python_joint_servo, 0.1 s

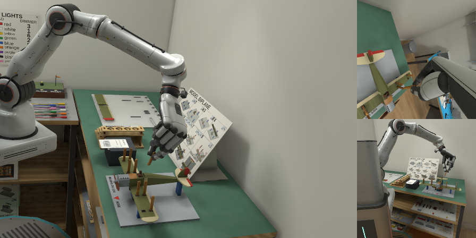R joints 62 27 81 -61 80 17, 224 -599 221, -43 24 -87, -17 -97 -19, 0, tips 22 57 176, 24 78 178, 9 64 89, -14 61 79, -31 59 72. Torso joints 485. Base. Camera -599 -1291 793, 74 56 -38, 64 -75 16
arm.servo_j([1.087, 0.471, 1.413, -1.071, 1.400, 0.290])
arm.gripper.move(0.000)
arm.move_thumb(0.022, 0.057, 0.176)
arm.move_index(0.024, 0.078, 0.178)
arm.move_middle(0.009, 0.064, 0.089)
arm.move_ring(-0.014, 0.061, 0.079)
arm.move_little(-0.031, 0.059, 0.072)
torso.move(0.485)
base.move(0.000, 0.000, 0.000)

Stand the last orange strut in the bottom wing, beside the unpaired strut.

arm.servo_j([1.116, 0.496, 1.409, -1.182, 1.404, 0.462])
arm.move_thumb(0.025, 0.072, 0.171)
arm.move_index(0.026, 0.063, 0.172)
arm.move_middle(0.009, 0.064, 0.088)
arm.move_ring(-0.014, 0.062, 0.079)
